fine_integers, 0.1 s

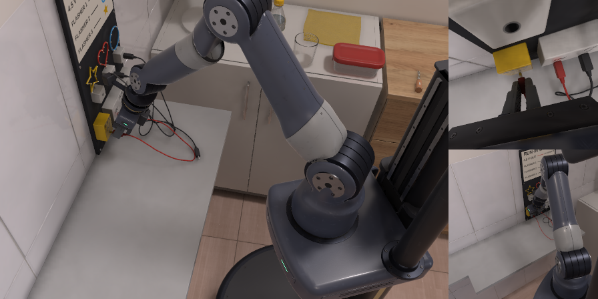R 479 -374 84, 40 -18 -90, -43 -90 0, 11. Base. Camera 458 490 990, -20 -62 -76, -97 25 4
47912,-37417,8417,28992,-6504,6717,1079,0,0,0

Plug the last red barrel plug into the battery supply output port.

48425,-37648,8499,28986,-6499,6725,0,-2,4,0
